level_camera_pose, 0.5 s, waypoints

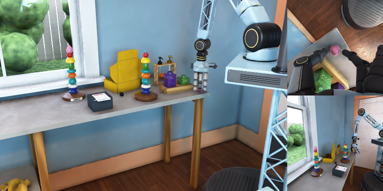R 366 626 1855, -1 100 0, -17 0 -99, 46, tips 0 -36 176, 30 124 157, 0 33 178, -30 124 157. Camera 666, 0 35 94, 100 1 0
R592656714499600500483500401046t500500500i500500500m500500500r500500500

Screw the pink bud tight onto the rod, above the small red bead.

R592660714499600500483500401031t500509500m500494500
